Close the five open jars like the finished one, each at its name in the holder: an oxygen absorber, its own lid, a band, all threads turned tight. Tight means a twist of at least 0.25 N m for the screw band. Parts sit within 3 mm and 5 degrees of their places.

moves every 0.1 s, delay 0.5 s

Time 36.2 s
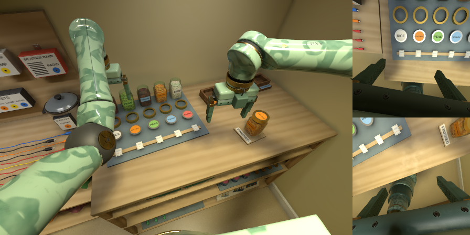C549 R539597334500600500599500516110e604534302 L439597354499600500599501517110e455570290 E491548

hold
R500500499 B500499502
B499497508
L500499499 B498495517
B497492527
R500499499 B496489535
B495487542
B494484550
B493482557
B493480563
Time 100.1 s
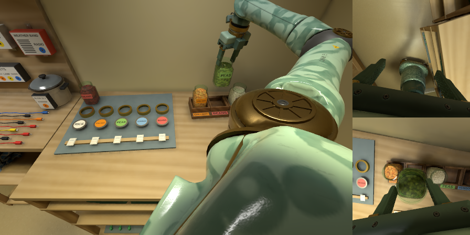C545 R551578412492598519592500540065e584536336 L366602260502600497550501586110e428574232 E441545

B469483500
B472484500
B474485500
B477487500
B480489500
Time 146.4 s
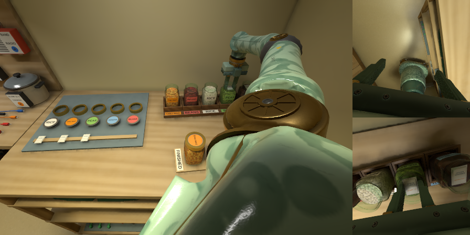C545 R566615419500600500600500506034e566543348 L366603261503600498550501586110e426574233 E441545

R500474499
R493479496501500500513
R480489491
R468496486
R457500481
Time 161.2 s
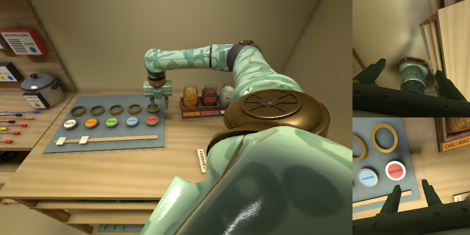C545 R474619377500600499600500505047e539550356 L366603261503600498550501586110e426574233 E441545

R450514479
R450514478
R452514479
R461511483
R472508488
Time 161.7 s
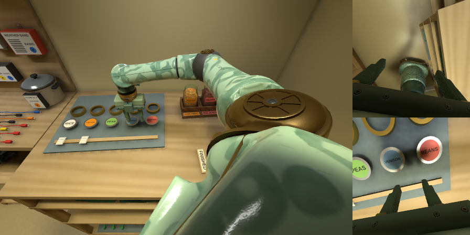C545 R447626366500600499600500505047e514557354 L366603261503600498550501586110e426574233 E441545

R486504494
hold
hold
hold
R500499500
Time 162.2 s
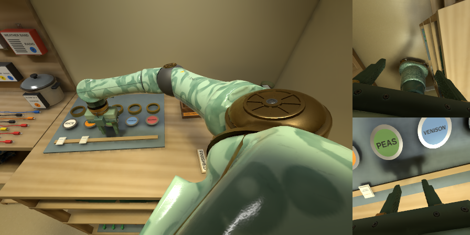C545 R423633355501600499600500505047e491562345 L366603261503600498550501586110e426574233 E441545

B501501500
B504503500
B509505500
B513508501
B517510501
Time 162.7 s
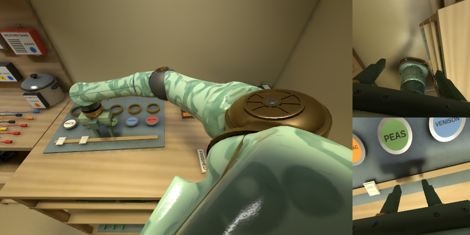C545 R420634354500600499600500505047e490563344 L366603261503600498550501586110e426574233 E441545

B519512501
B521513501
B522514501
B521514501
B520513501
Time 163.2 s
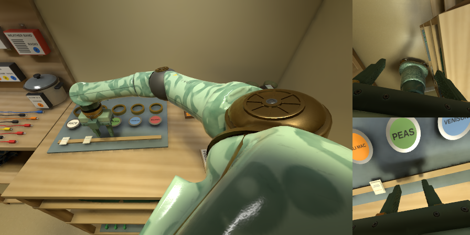C545 R420634354500600499600500505047e490563344 L366603261503600498550501586110e426574233 E441545

B518511501
B514509501
B510506501
B506503500
hold
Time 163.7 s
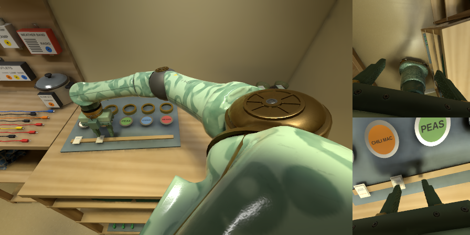C545 R420634354500600499600500505047e491562344 L366603261503600498550501586110e426574233 E441545

hold
hold
hold
hold
hold
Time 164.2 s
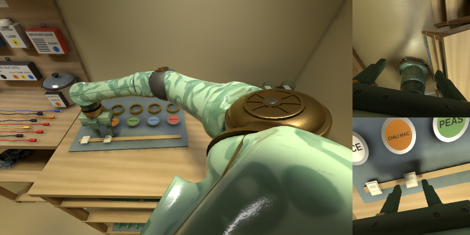C545 R420634354500600499600500505047e490563344 L366603261503600498550501586110e426574233 E441545

hold
R500508500
R499516500501500500500
R499517500
R500514500
R500508500
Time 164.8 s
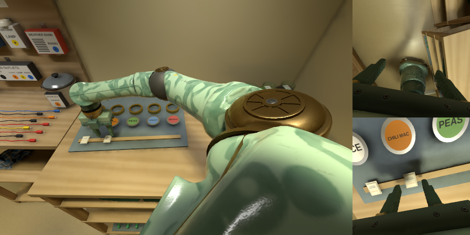C545 R420634354500600499600500505047e490563344 L366603261503600498550501586110e426574233 E441545

R500502499
hold
hold
hold
R500499500500500500481
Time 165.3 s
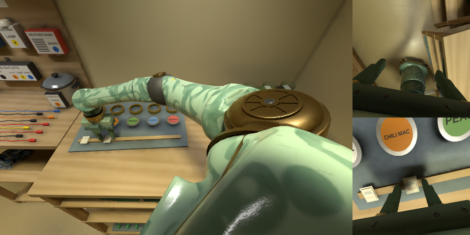C545 R420641355500600500600500505047e488566341 L366603261503600498550501586110e426574233 E441545

hold
hold
hold
hold
hold
R502491500
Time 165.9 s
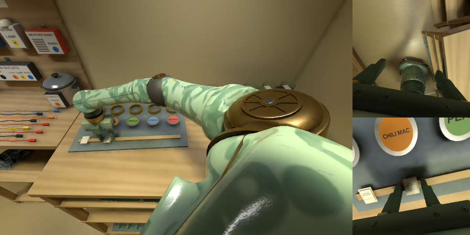C545 R420641355500600500600500505030e488566341 L366603261503600498550501586110e426574233 E441545

R507482502
R521480508
R535483514
R546485518
R550485519
R552485519
R553485520499499499500
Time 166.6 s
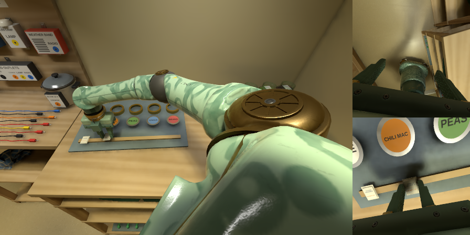C545 R424636356500600500600500505030e494563346 L366603261503600498550501586110e426574233 E441545

R552486520
R552486521
R552485521
R552485520
R552485520
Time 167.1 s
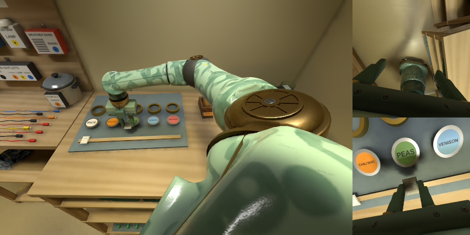C545 R449628366499600500600501506030e519557355 L366603261503600498550501586110e426574233 E441545

R552485520
R551485519
R551485520500499500500
R550486520
R551485520
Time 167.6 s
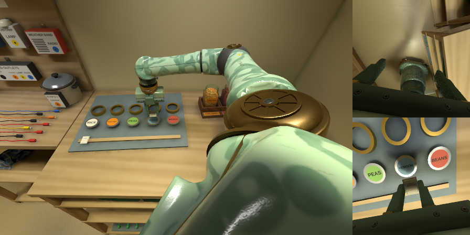C545 R476620378500600500600500506030e544550355 L366603261503600498550501586110e426574233 E441545

R552485520499500499500
R551486519
R551487520
R550488520e519495488
R551491521
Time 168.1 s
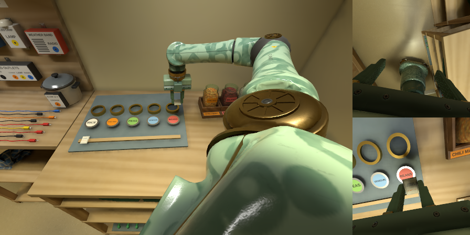C545 R504612389499600501600501507030e563542349 L366603261503600498550501586110e426574233 E441545

R552495521
R552498520500499500500
R551499520
R551499521
R550499520
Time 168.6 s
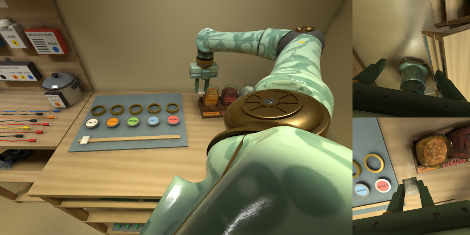C545 R531605400500600500600500507030e574537343 L366603261503600498550501586110e426574233 E441545

R541500516
R529500511
R515499506
R504499502
hold
